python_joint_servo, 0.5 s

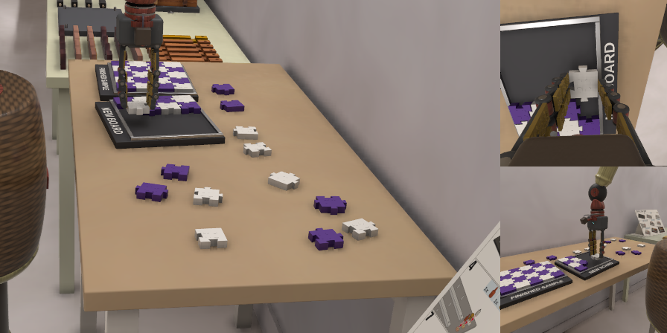R joints -23 2 40 112 -2 26 116, 409 159 74, 0 -2 -100, -100 2 0, 44. Torso joints 272. Base. Camera 59 -1533 659, 32 86 -39, 95 -31 9
arm.servo_j([-0.405, 0.034, 0.701, 1.950, -0.035, 0.458, 2.027])
arm.gripper.move(0.044)
torso.move(0.272)
base.move(0.000, 0.000, 0.000)

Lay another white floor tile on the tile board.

arm.servo_j([-0.545, 0.100, 0.695, 1.879, -0.002, 0.469, 2.093])
arm.gripper.move(0.040)
